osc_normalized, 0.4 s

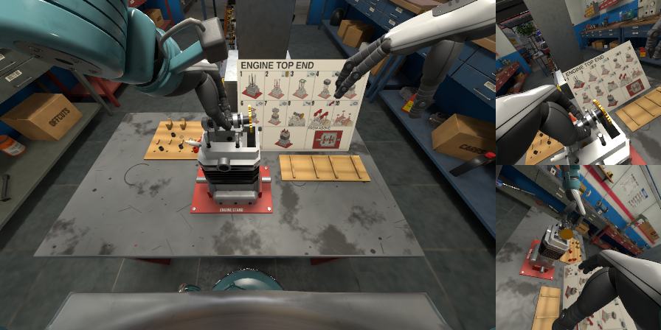R 432 -216 329, 0 0 -100, 50 87 0, 96, tips 16 -12 123, 21 105 124, 4 106 126. L 436 41 287, 0 -34 -94, -100 0 0, 6, tips 16 -31 124, 15 -61 125, 6 -45 62. Base. Head 0 55. Camera 182 0 495, 57 0 -82, 0 -100 0

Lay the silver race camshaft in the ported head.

[0.000, 0.000, 0.000, 0.000, 0.000, 0.000, -0.99, 0.000, 0.000, 0.000, 0.000, 0.000, 0.000, 0.000, 0.000, 0.000, -0.011, -0.011, -0.019, 0.000, 0.000, 0.000, 1.00, 0.000, 0.000, 0.000, 0.000, 0.000, 0.000, 0.000, 0.000, 0.000, 0.000, 0.000, 0.000, 0.000, 0.000]
